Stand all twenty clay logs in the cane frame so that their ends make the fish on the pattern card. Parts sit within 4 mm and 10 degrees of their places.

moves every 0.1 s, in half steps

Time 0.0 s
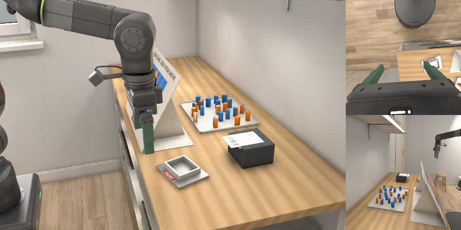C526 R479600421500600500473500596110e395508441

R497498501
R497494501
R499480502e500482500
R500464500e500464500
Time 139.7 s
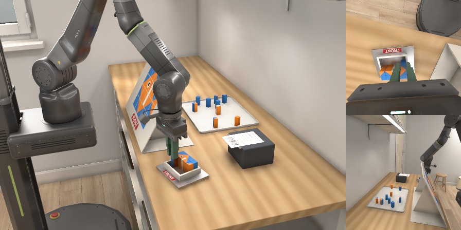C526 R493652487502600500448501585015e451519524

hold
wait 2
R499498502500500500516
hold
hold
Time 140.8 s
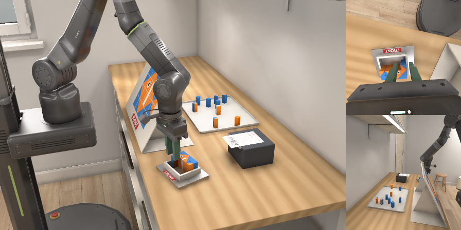C526 R494652487502600500448501585031e451519524

R541460529500492500500
R572462553500488500500
R584464575500484500500
R579466589500480500500
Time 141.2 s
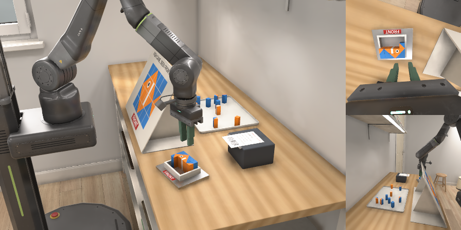C526 R507644497501600500441501580026e453517532

R575474597500480500500
R570486602500480500500
R568498605502480501500
R568504605502482501500
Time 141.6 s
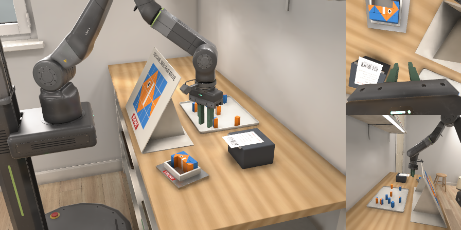C526 R523640519500600500429500570026e458520544

R569508603500486500500
R570512602500490500500
R574516599
R575520596501498498500
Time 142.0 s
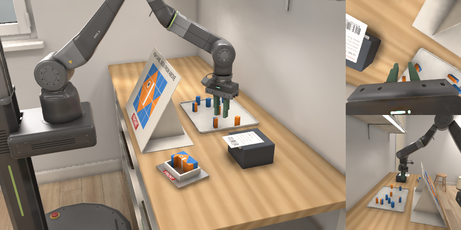C526 R539643541500600500424500565026e467528555

R571518584
R561514567
R546510545
R530506525
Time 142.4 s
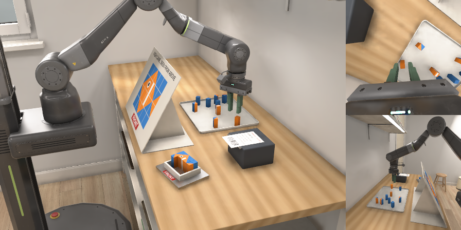C526 R553647556500600500423500564026e475538563

R512502511
R503500504
hold
hold
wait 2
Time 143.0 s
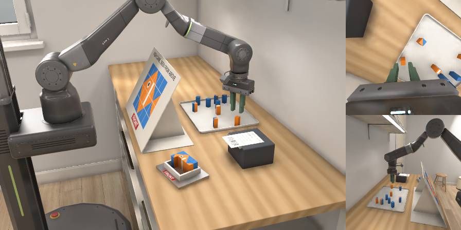C526 R555648557500600500424500564026e476540564

R498498499
hold
R498498499
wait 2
R498512499
R498528499
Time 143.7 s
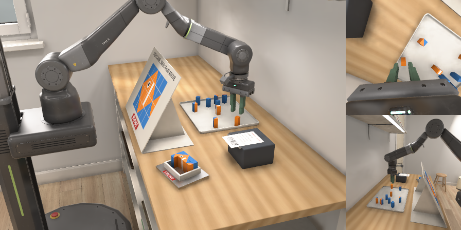C526 R555650557500600500424500564026e476540564

R497530501
R497522501
R497512501
R498506499
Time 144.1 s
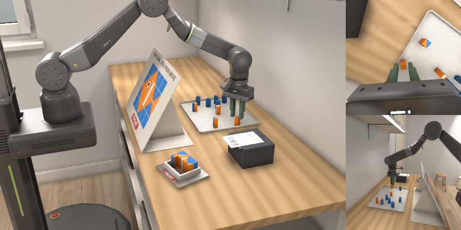C526 R555654557500600500424500564026e478543564

hold
hold
R497498501500500500487
hold
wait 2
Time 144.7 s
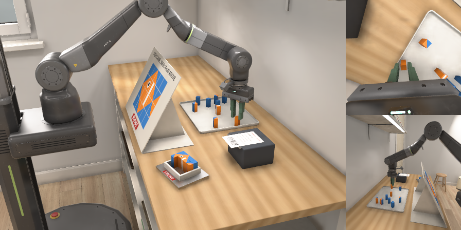C526 R555654557500600500424500564015e478543564

hold
hold
hold
R499498502500500500497
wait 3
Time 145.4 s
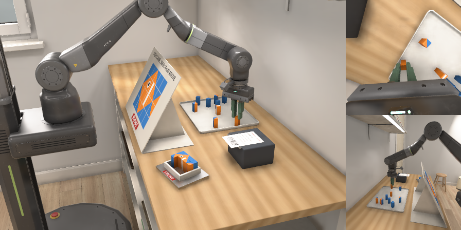C526 R555654557500600500424500564015e478543564

R498480499
R495460497
R482446483501502498500
R465446465502504501500
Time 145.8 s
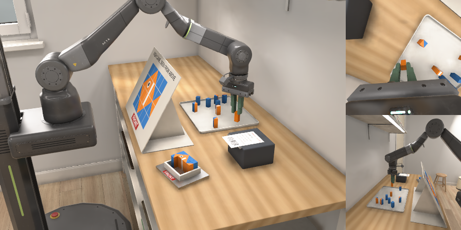C526 R553648556500600500424500565015e475539563

R445458438503506504500
R428476420503508504500
R421488411504510505500
R421490411505512507500
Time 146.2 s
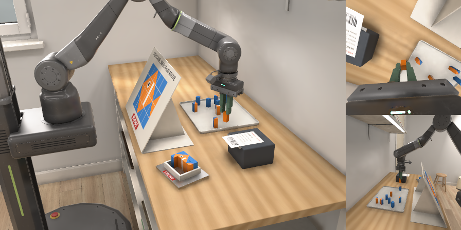C526 R539641540498600503428497569015e467528554

R422492410505512507500
R422492410506514506500
R423494408508514507500
R423496408507514508500
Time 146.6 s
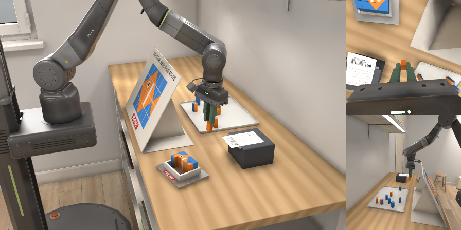C526 R523640520494599509436489576015e460522541

R425498407505514507500
R428500406506514506500
R429502404506512506500
R433502406504510505500
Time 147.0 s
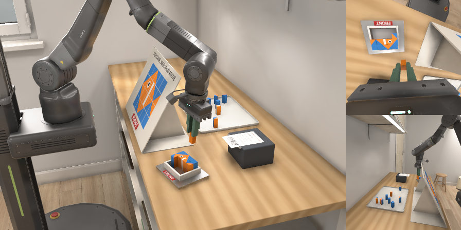C526 R507641499491598515444483581015e455520528

R443500417503508504500
R454500430
R469500449500502500500
R480500466
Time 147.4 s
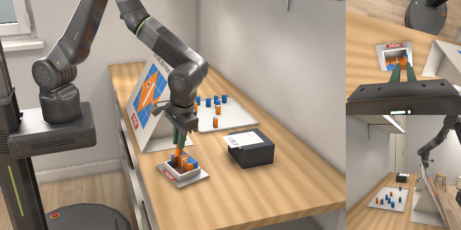C526 R497641483490598517448480583015e452521519

R491498484
R496498495499500502500
hold
hold
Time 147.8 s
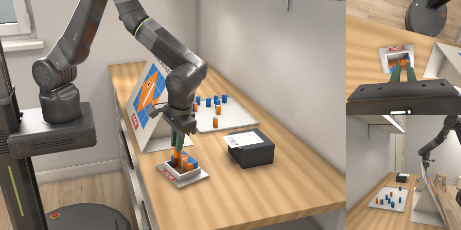C526 R496641481490598517448480583015e451521518

hold
hold
R498498504
hold
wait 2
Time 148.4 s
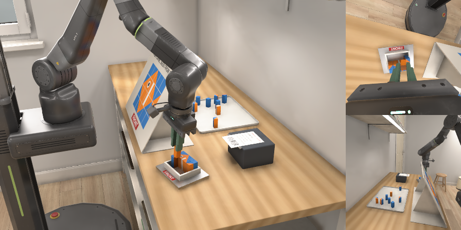C526 R496641481489598517448480583015e451521518

R497514501
R497528501
R497536501
R496534503501500498500
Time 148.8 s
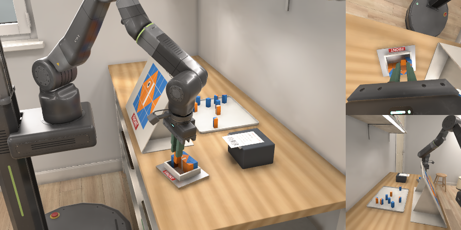C526 R496647481489598517448480583015e454524516

R497532505
R499526506
R499516506
hold
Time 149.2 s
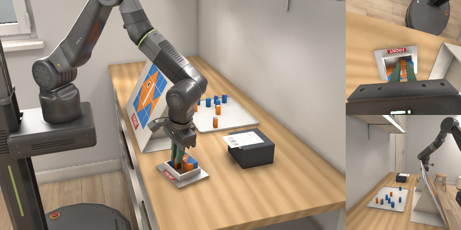C526 R496652482490598517448480583015e456526515

hold
hold
R498500499
R500502500500500500516
R500502500
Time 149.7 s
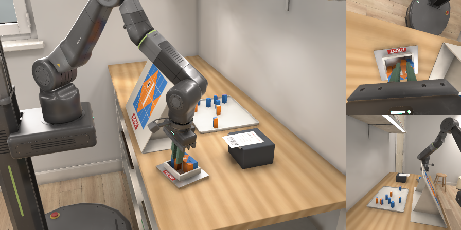C526 R496653482490598517448480583015e456527515

hold
hold
hold
hold
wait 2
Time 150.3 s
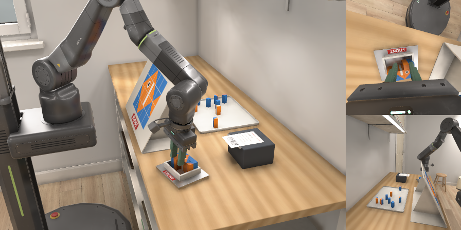C526 R496653482490598517448480583031e457527515

R501482507
R507470517500500500495
R529474552
R551486587
